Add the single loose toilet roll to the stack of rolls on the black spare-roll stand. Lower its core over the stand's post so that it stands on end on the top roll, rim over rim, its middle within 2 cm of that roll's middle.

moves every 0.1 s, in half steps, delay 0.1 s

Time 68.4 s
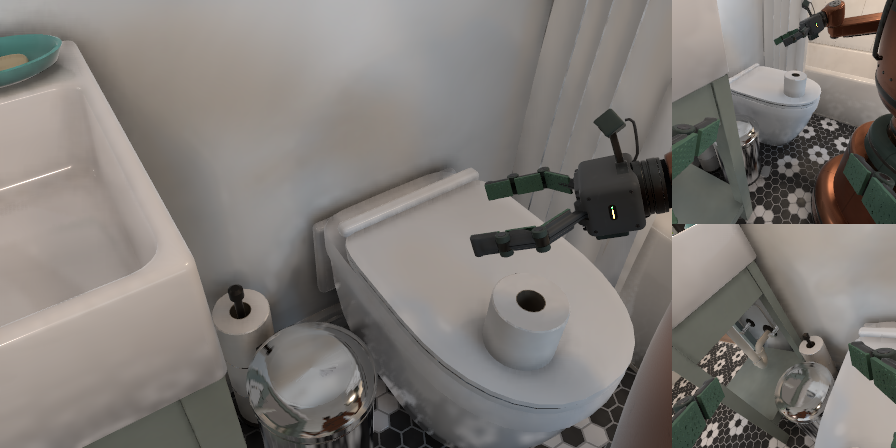C544 R541627382411540523534523591138e654590299 L461615264555542572572519434138e485615156

hold
R504504498500502497500
R511508496498502493500
R523520491496506483500
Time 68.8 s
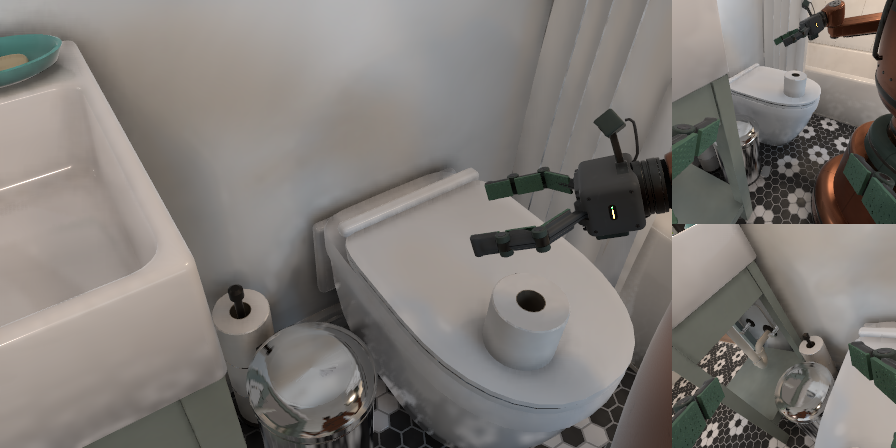C544 R541627382411540523534523591138e654590299 L461615264555542572572519434138e485615156

R536532486493508474500
R546540479491512467500
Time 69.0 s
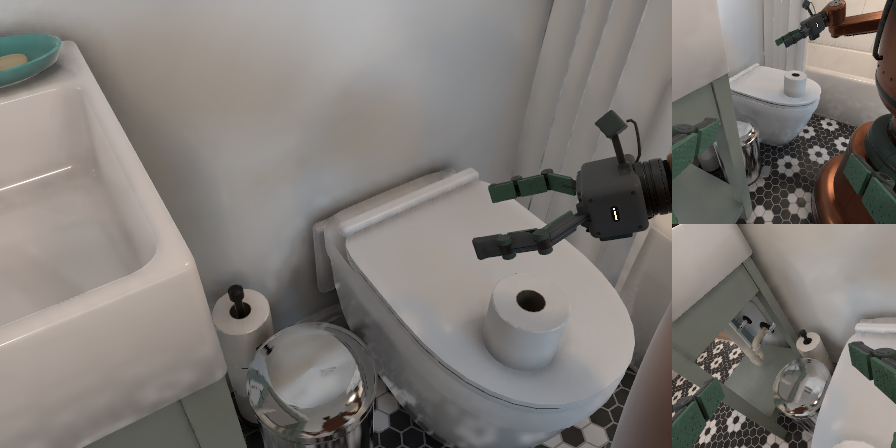C544 R544629381414546524537522590138e657584300 L461615264555542572572519434138e485615156

R552544476491512464500e544404535
R555546475490512463500e530428523
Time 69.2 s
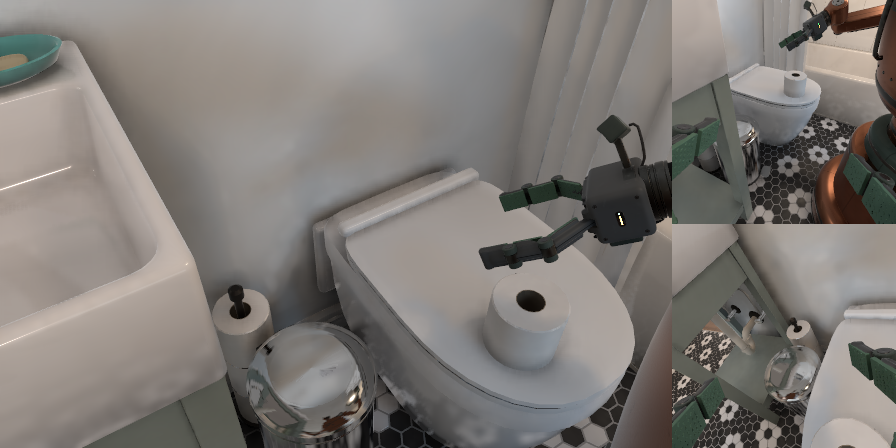C544 R547632380419552526542521589138e660580302 L461615264555542572572519434138e485615156

R555548475490512463500e513466500
R556548477489514460500e498504477
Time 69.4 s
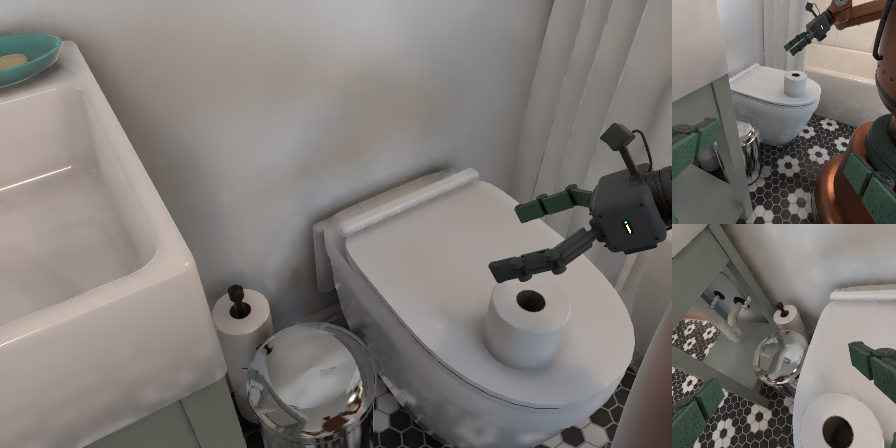C544 R551636378426562527547518586138e663572304 L461615264555542572572519434138e485615156

R558548478489514460500e489526470 Le502498501
R556548480488514458500e490528481
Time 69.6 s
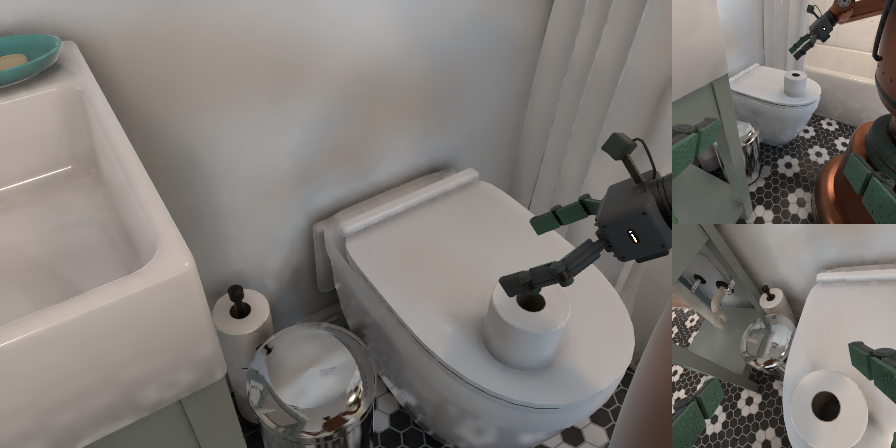C544 R556640375435570528552515584138e663572302 L461615264555542572572519434138e485615156

R558548478488514458500
R554544480488512461500
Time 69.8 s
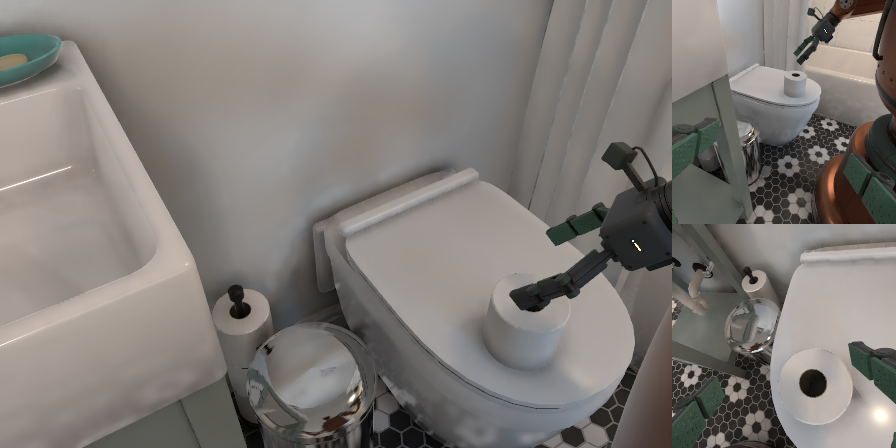C544 R562645373448580528559510580138e661575299 L461615264555542572572519434138e485615156

R547538482491512467500
R537530487493508474500
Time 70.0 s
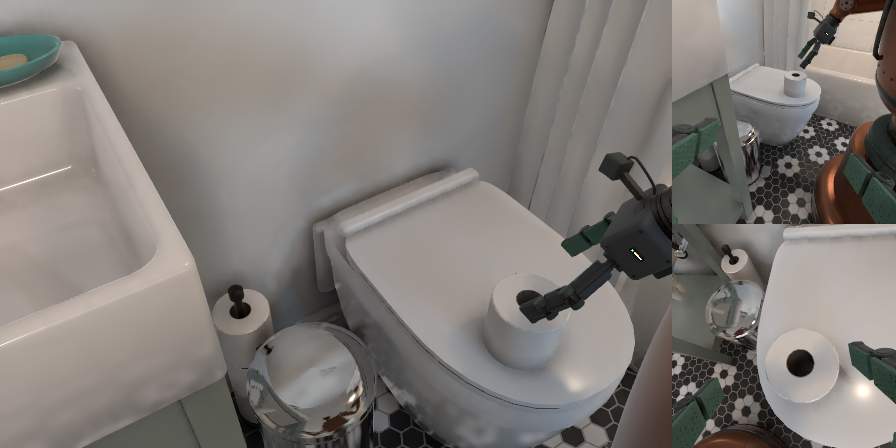C544 R566648372456585528562506578138e661575299 L461615264555542572572519434138e485615156

R525520489495506481500
R515512494
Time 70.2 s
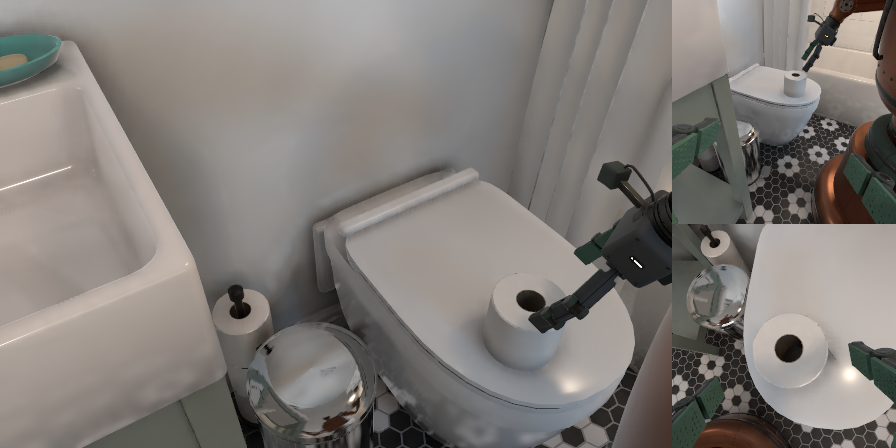C544 R570652370466590528565501576138e661577300 L461615264555542572572519434138e485615156

R505504497497502495500
hold
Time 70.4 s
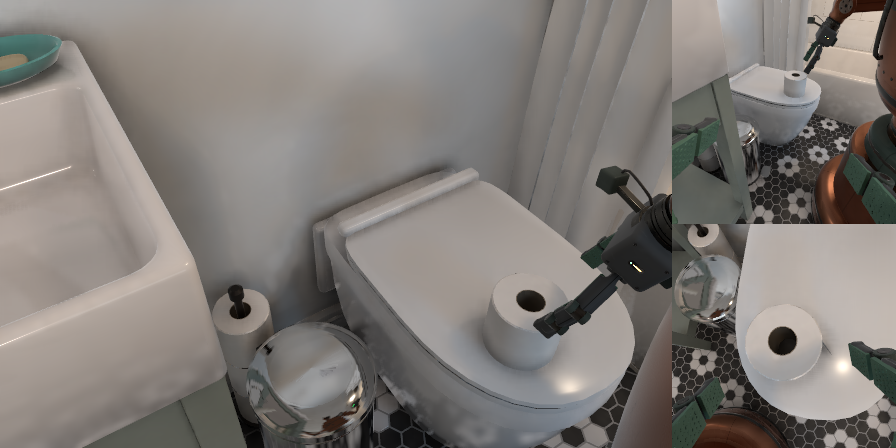C544 R571653370468591527566500575138e661577300 L461615264555542572572519434138e485615156

hold
hold
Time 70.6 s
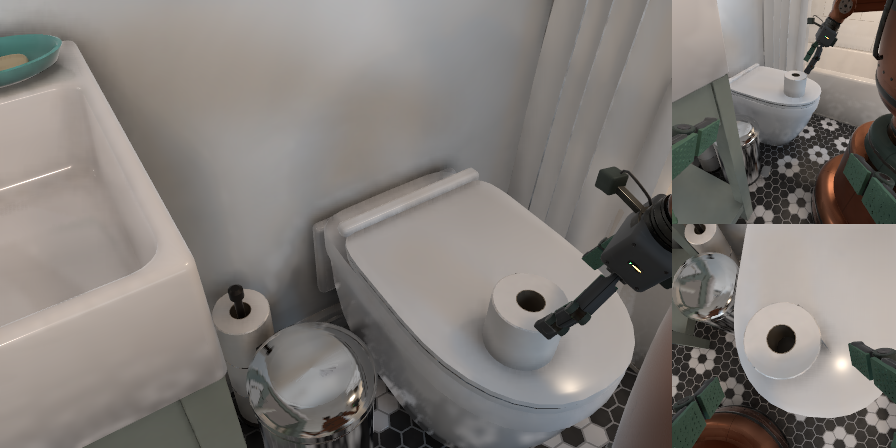C544 R571653370469591527566500575138e661577301 L461615264555542572572519434138e485615156

R497512503
R491526508
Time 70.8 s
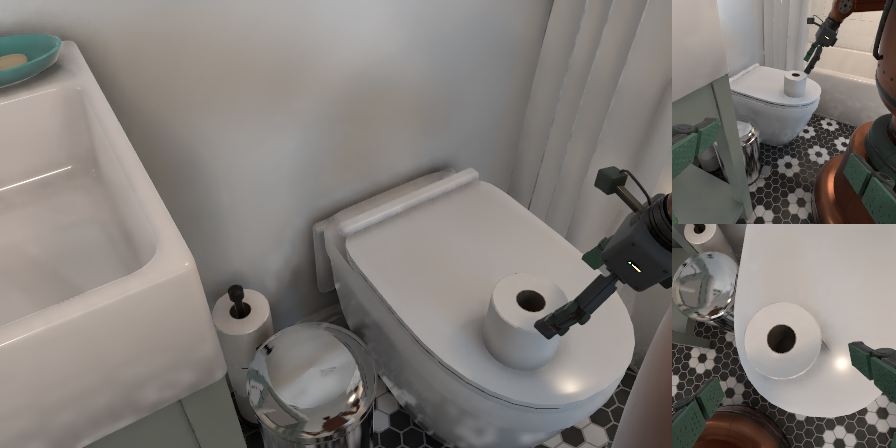C544 R571653370469591527566500575138e660578301 L461615264555542572572519434138e485615156

R483550517
R477566525
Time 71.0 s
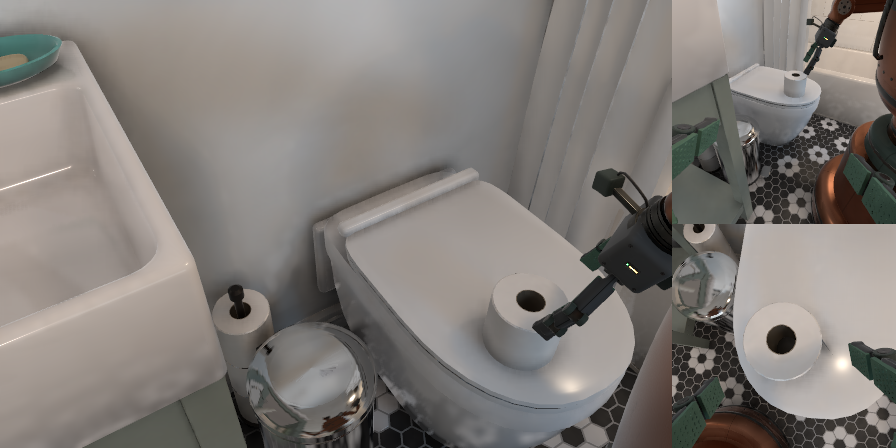C544 R570655371469591527566500575138e659581302 L461615264555542572572519434138e485615156

R474574528
R472574526
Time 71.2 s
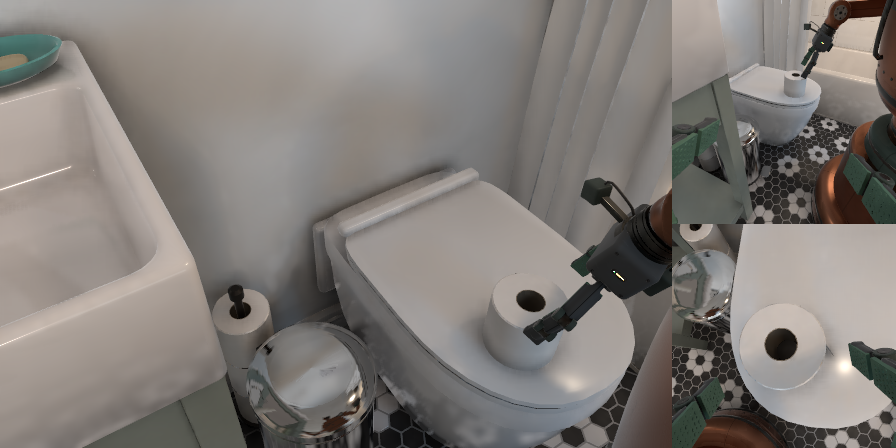C544 R568662373469591526566500575138e656586305 L461615264555542572572519434138e485615156

R475564523
R480554517500500500486
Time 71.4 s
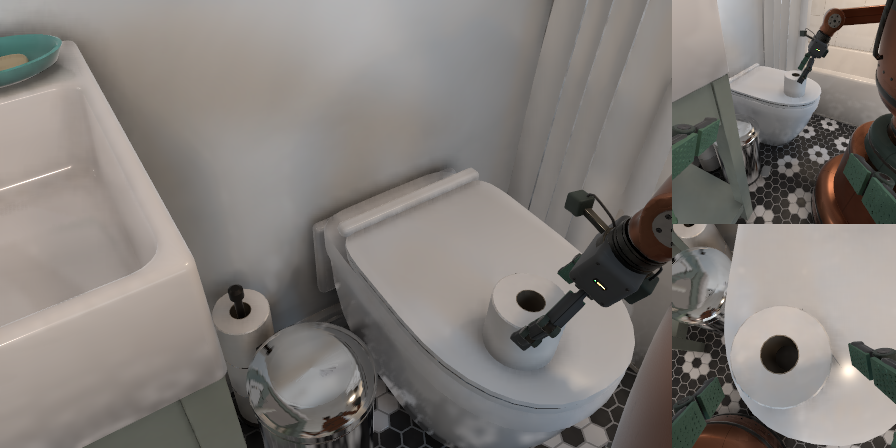C544 R566668375469591526566501575138e654591307 L461615264555542572572519434138e485615156

R487540512
R491530508
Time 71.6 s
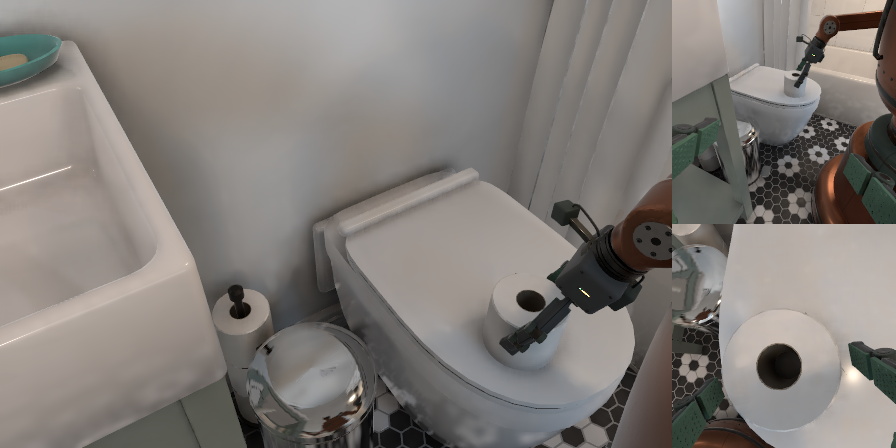C544 R564672377469591526566500575138e653592308 L461615264555542572572519434138e485615156

hold
R497506503
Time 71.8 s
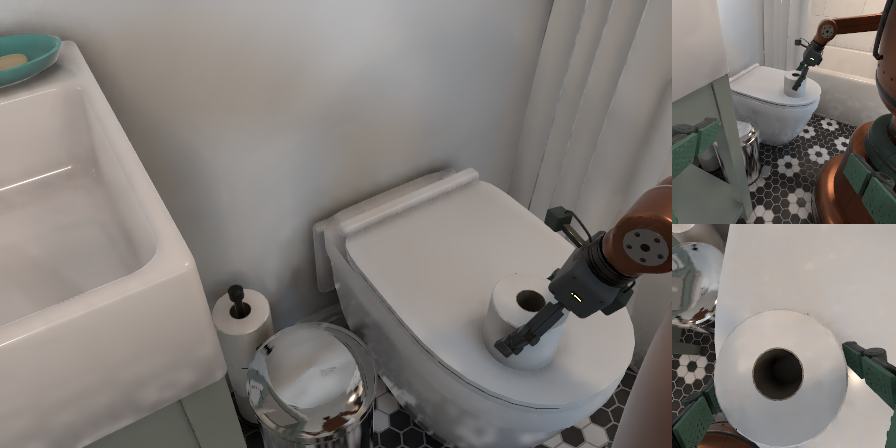C544 R563675377469591526566501575125e651594308 L461615264555542572572519434138e485615156

hold
R500500500500500500468
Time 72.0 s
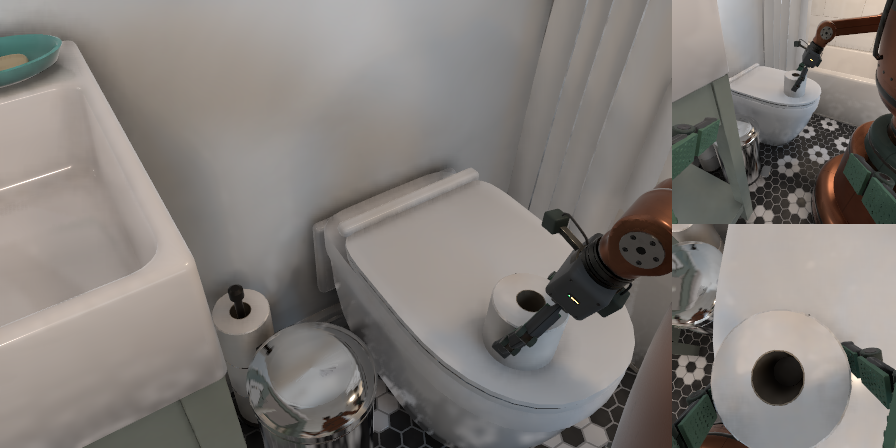C544 R563676378469591526566500575124e651595309 L461615264555542572572519434138e485615156

hold
hold
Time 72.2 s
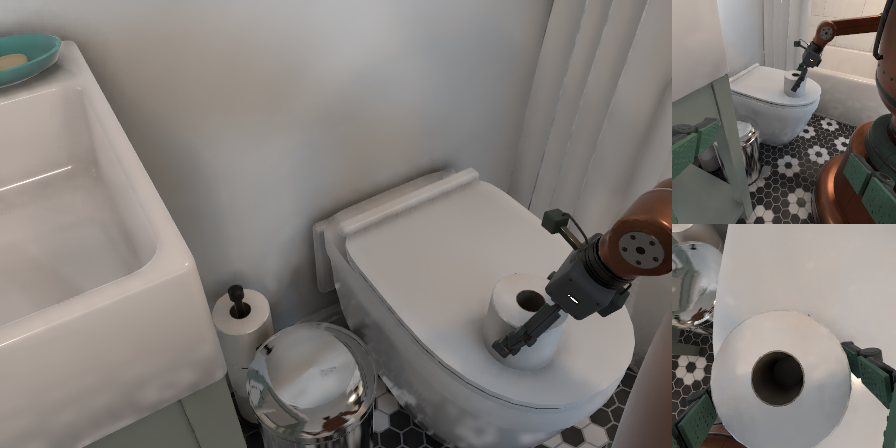C544 R563676378469591526566500575123e651595309 L461615264555542572572519434138e485615156

hold
R500502500500500500500
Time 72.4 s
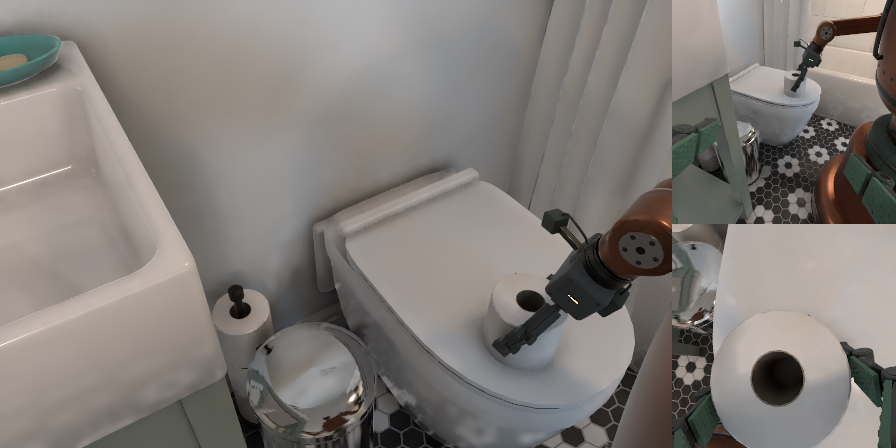C544 R563676378469591527566500575112e651595309 L461615264555542572572519434138e485615156

hold
R500504500
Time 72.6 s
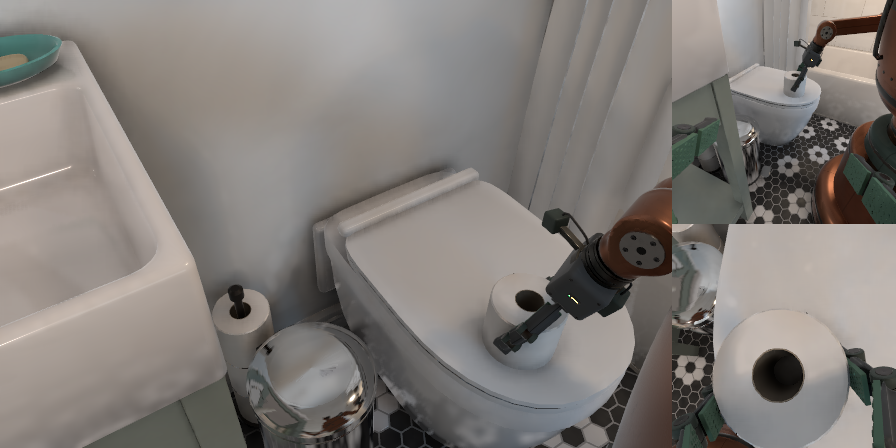C544 R563675378470591527566500575102e651595308 L461615264555542572572519434138e485615156

hold
hold
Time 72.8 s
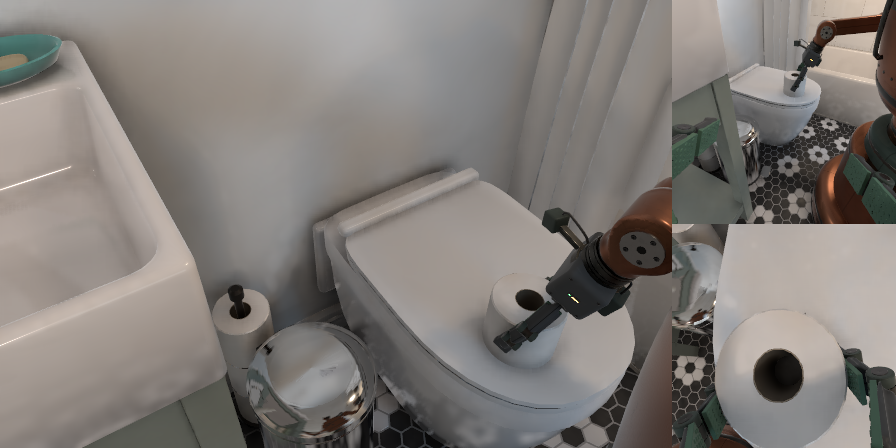C544 R563675378469591527566500575097e651595308 L461615264555542572572519434138e485615156

hold
R500504497
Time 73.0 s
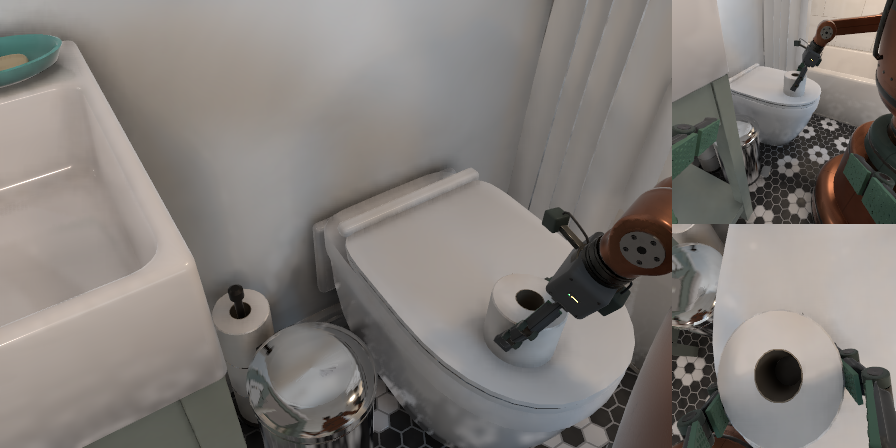C544 R563675378470591527566499575094e651595308 L461615264555542572572519434138e485615156

R498490499497500500496
R498474499
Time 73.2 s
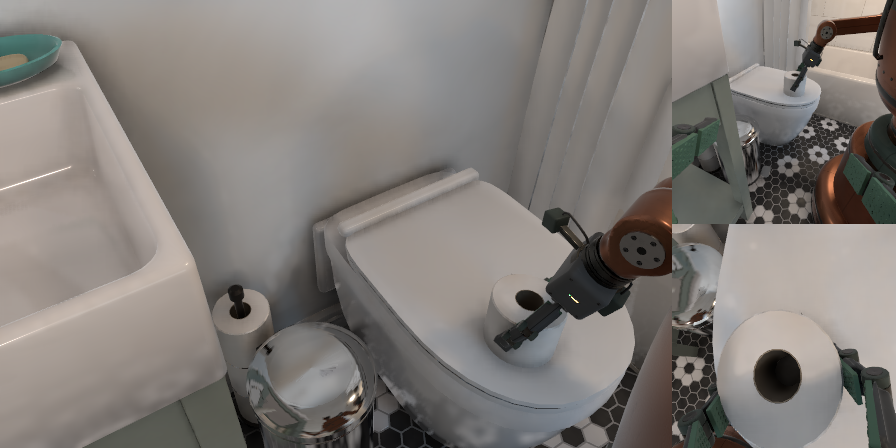C544 R563675378470591528566499575094e651595308 L461615264555542572572519434138e485615156

R492452504499500502500
R483440504
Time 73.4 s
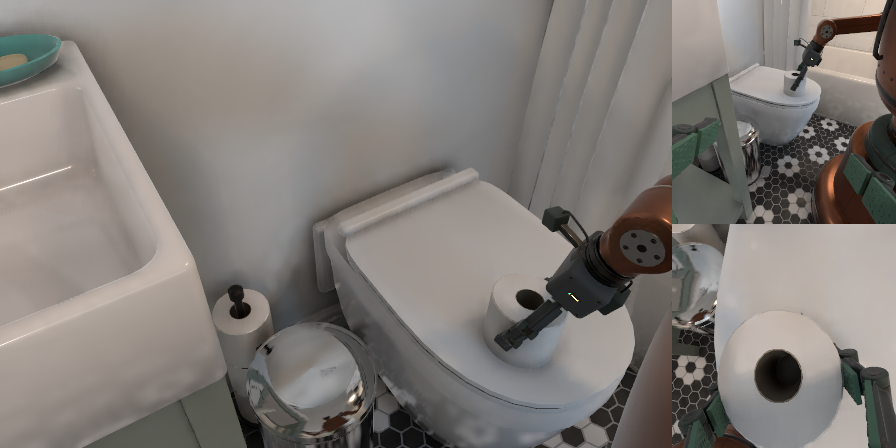C544 R563673378470591526566500575093e652593309 L461615264555542572572519434138e485615156

R481444507
R482458506
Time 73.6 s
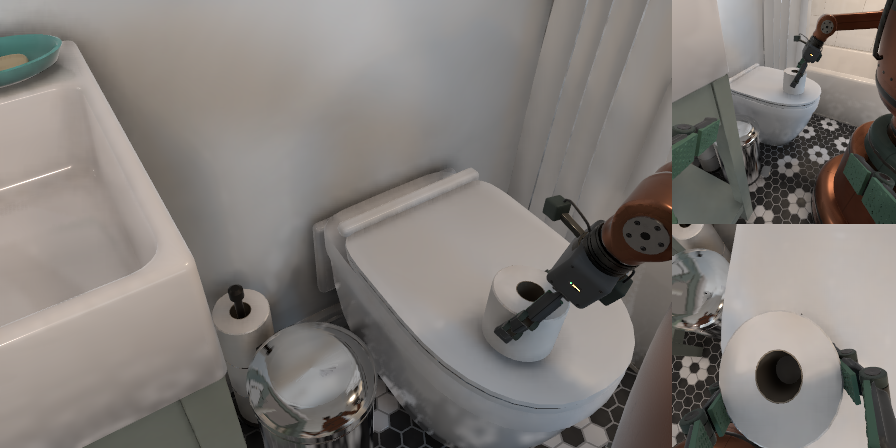C544 R561667378469591527566500575092e652593311 L461615264555542572572519434138e485615156

R489476504
hold
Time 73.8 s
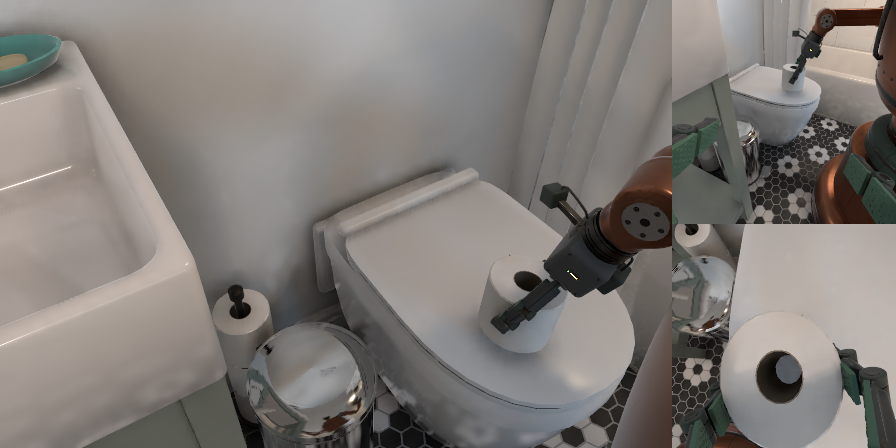C544 R560665379469591527566500575092e652593312 L461615264555542572572519434138e485615156

hold
hold
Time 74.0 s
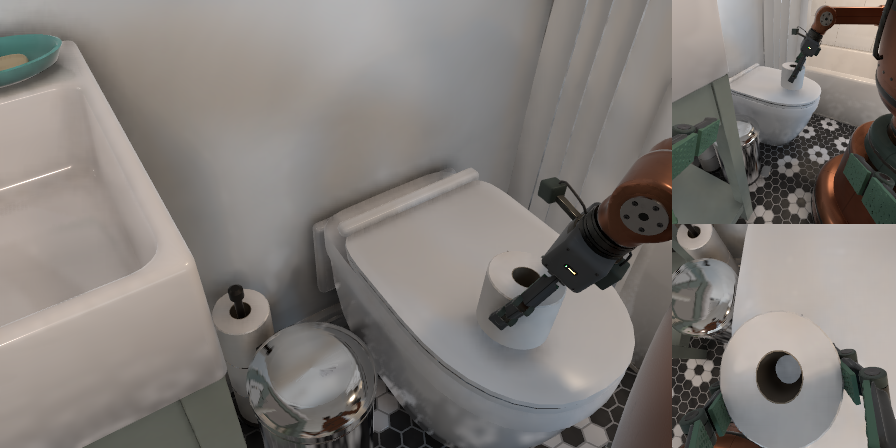C544 R560663379469591527566500575092e652593313 L461615264555542572572519434138e485615156

R485500506500498500500
R464502512
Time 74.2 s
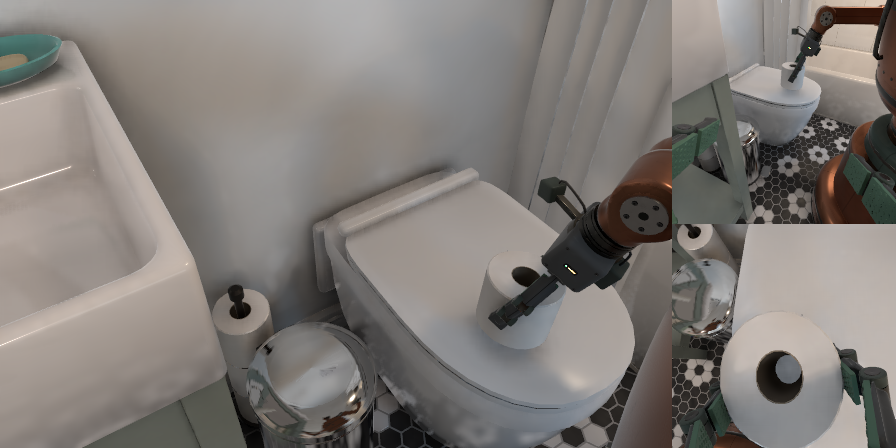C544 R560663379469591527566500575092e652593313 L461615264555542572572519434138e485615156

R431504523500496500500
R405506532500496500500
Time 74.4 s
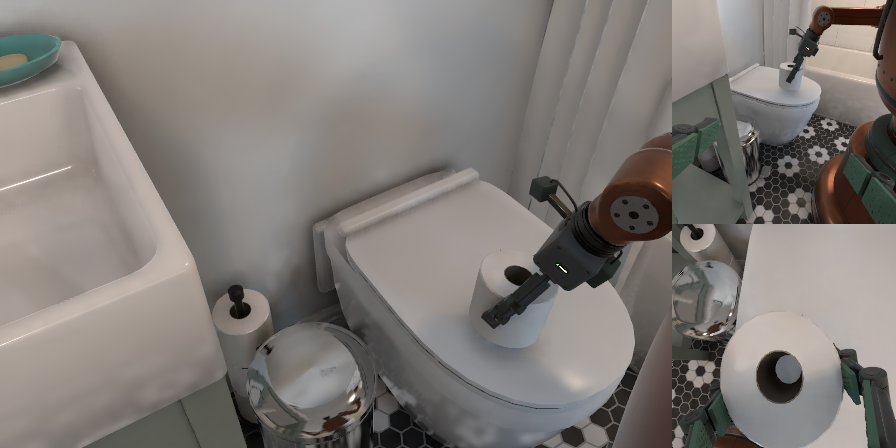C544 R556664380469591526565500576092e651595315 L461615264555542572572519434138e485615156

R384508538500494500500
R376508542500494500500
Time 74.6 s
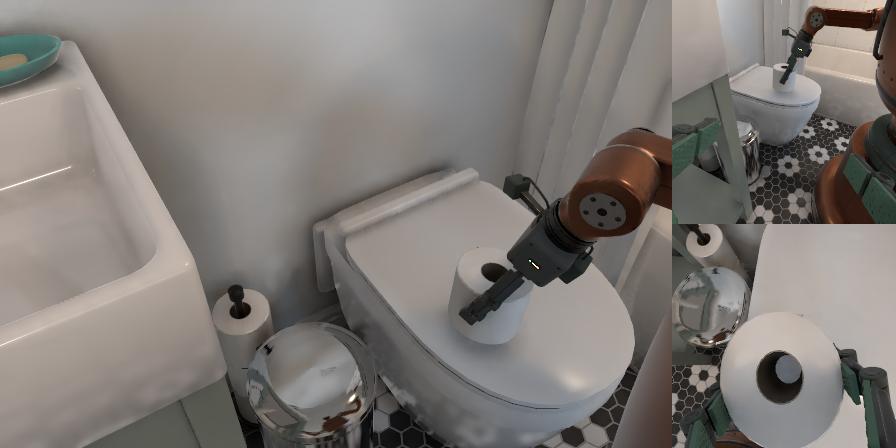C544 R547664383469591526564500577092e646600321 L461615264555542572572519434138e485615156

R373508542500494500500
R375506543500494500500
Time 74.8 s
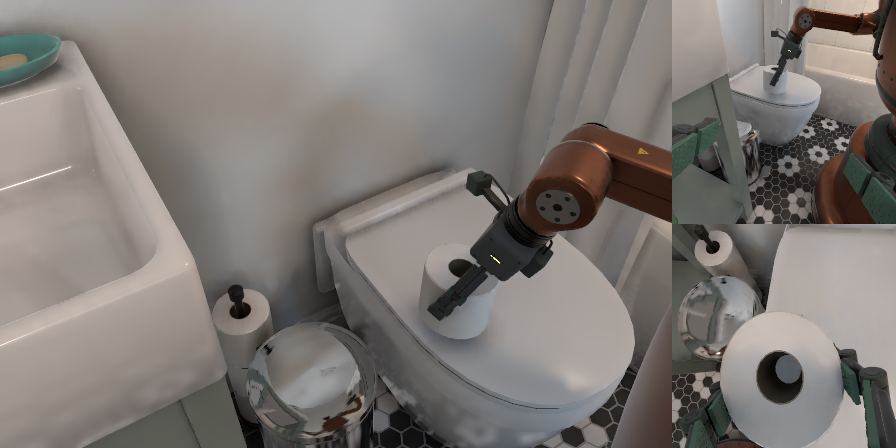C544 R536665387468591525563500578092e638606330 L461615264555542572572519434138e485615156

R375506543500494500500
R373506542500494500500e386544574
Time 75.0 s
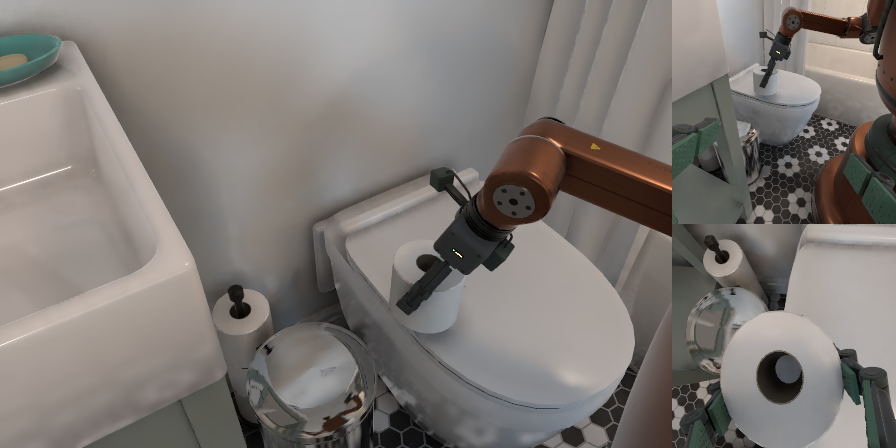C544 R522666391468592524561500579092e624613341 L461615264555542572572519434138e485615156

R374506541502494501500e384538567
R374506541502494501500e382532560
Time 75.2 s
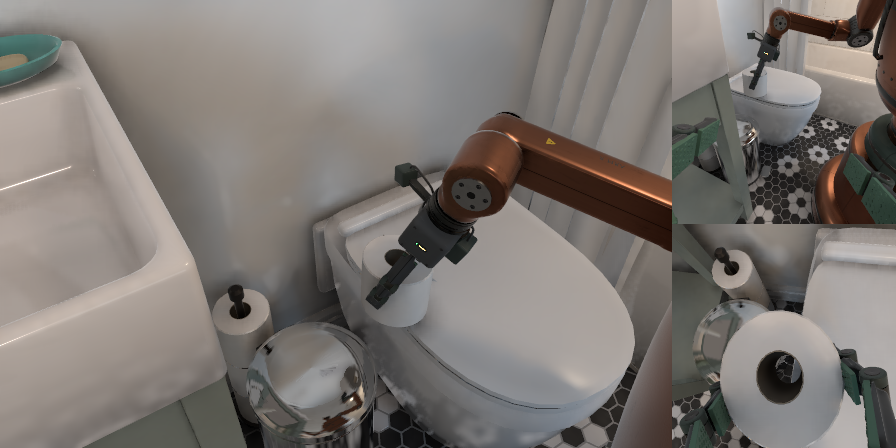C544 R514667394468592524560500580092e619615345 L461615264555542572572519434138e485615156

R376506542502494501500e383522558
R374506541500492500500e380514553
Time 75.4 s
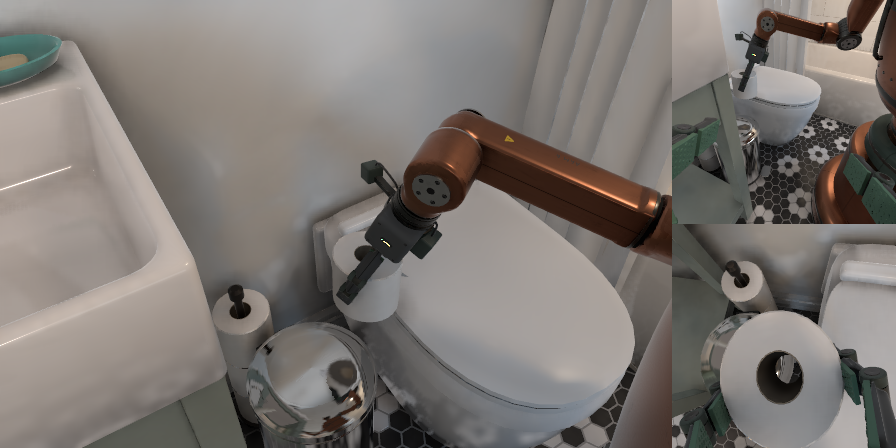C544 R500668399467591523558500582092e603619353 L461615264555542572572519434138e485615156

R374506541e379508547
R373506542502494501500e379502542
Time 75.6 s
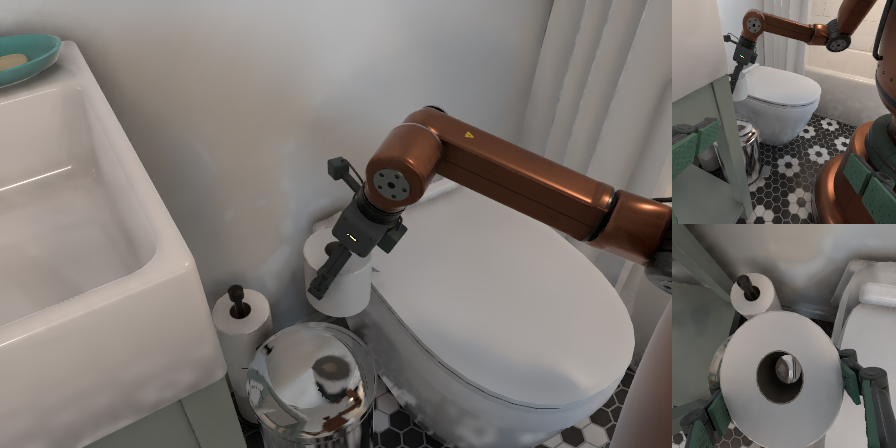C544 R491669401467592522556500583092e597620355 L461615264555542572572519434138e485615156

R374506541502494501500e380498537
R376508542502494501500e381490536
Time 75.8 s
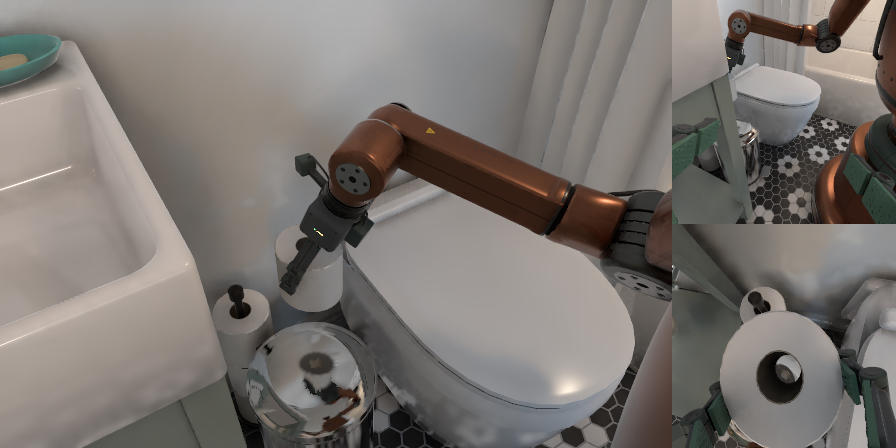C544 R480669405466592522555500583092e586620359 L461615264555542572572519434138e485615156

R381512539502494501500e392474545
R390518538e400468544
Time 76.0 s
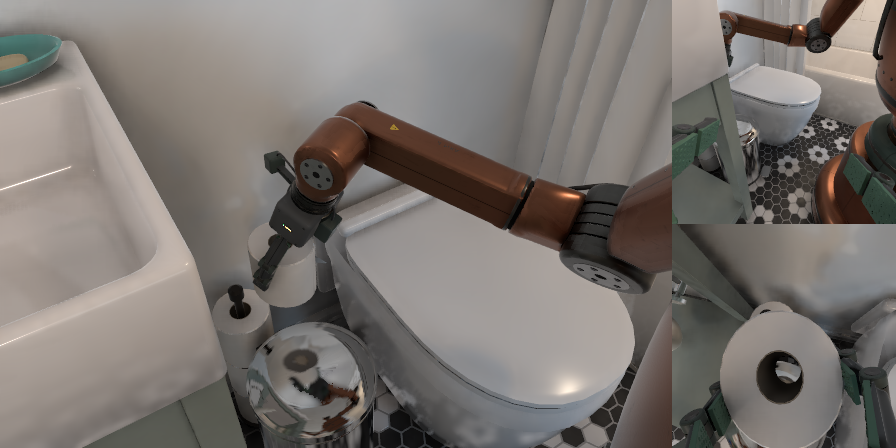C544 R469670409466592521554500584092e575619362 L461615264555542572572519434138e485615156

R405526532502496501500e416464541
R420528527e426470529
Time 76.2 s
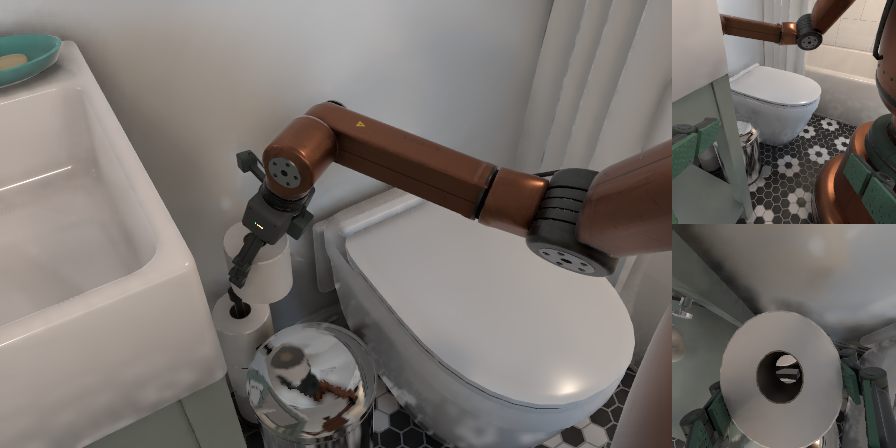C544 R459672412466592521552500585092e566616367 L461615264555542572572519434138e485615156

R442526519
R463518513
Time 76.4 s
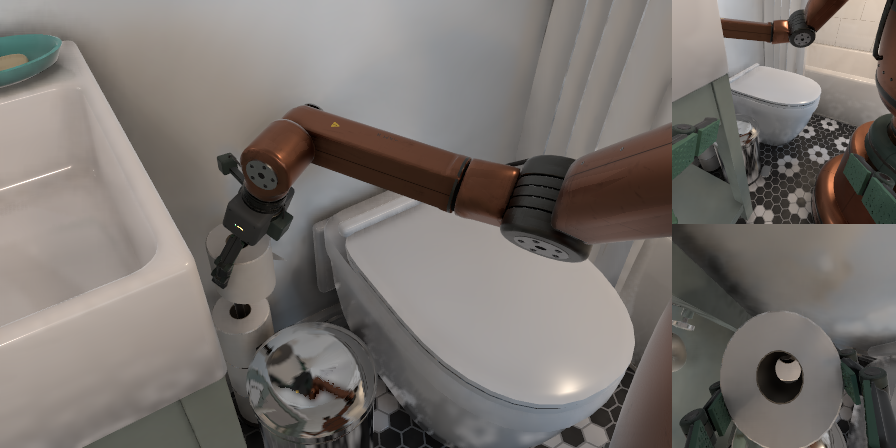C544 R452675414466592521552500586092e559613370 L461615264555542572572519434138e485615156

R482512506
hold
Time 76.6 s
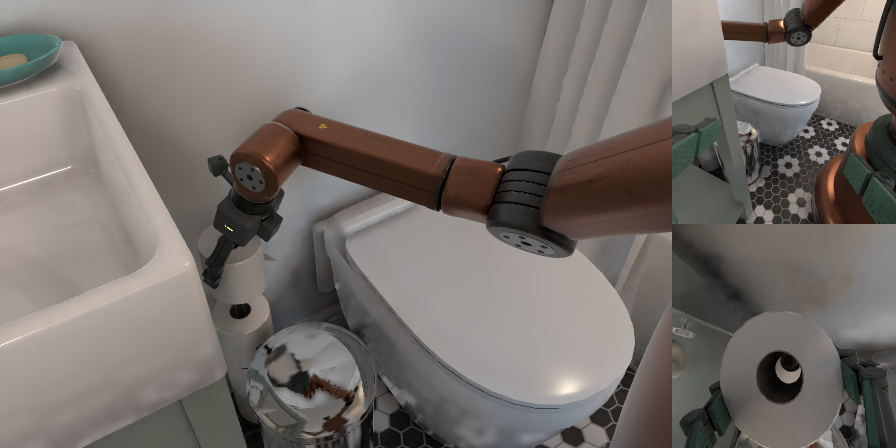C544 R449677415466592521552500586092e553612370 L461615264555542572572519434138e485615156

hold
hold
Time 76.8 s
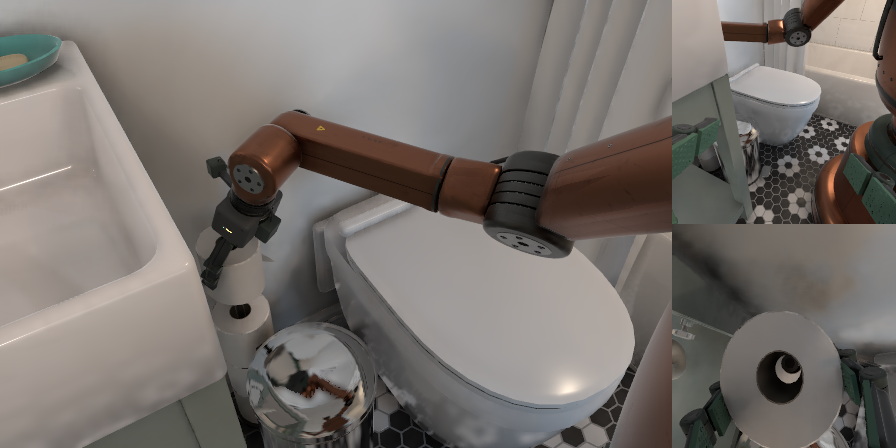C544 R449677415465591521552500586092e553612370 L461615264555542572572519434138e485615156

R496506505
R492514509
R491524511e486492507
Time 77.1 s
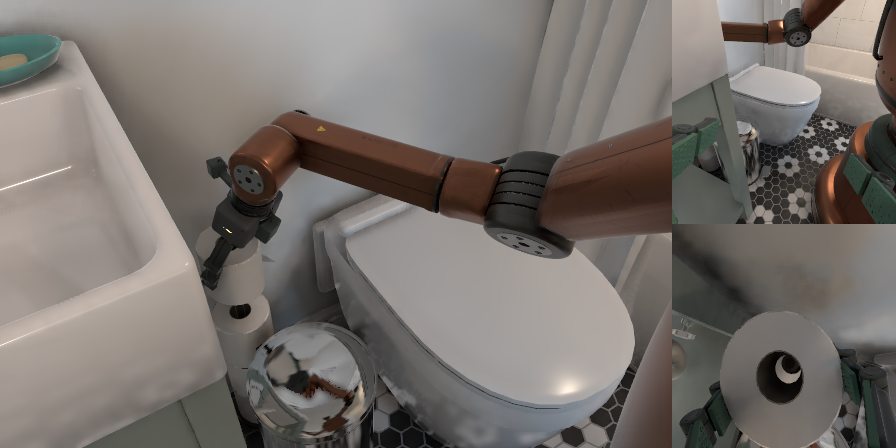C544 R448678416465591521552500586092e552612370 L461615264555542572572519434138e485615156

R495534506e491488511
R499542504
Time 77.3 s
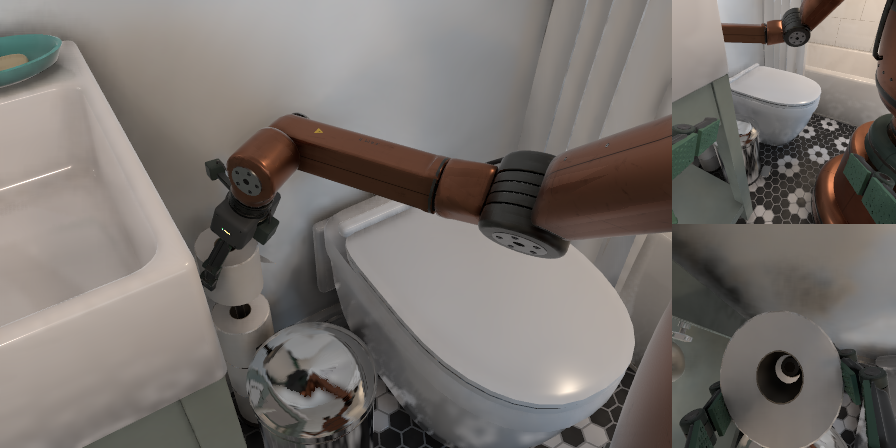C544 R447680417465591521551500586092e551611371 L461615264555542572572519434138e485615156

R502550501
R500558500
